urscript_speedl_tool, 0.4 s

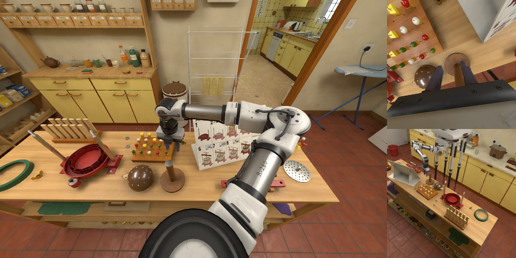R -99 495 383, -1 100 -1, 98 1 -20, 42. Base. Head 0 44. Camera 665, 0 69 72, 100 0 0

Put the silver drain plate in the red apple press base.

speedl(in_tool([0.084, 0.264, 0.015, -0.01, 0.00, 0.02]), a=5)
rq_move(157)
set_base([0.000, 0.000, 0.000])
set_head([0.00, 0.00])
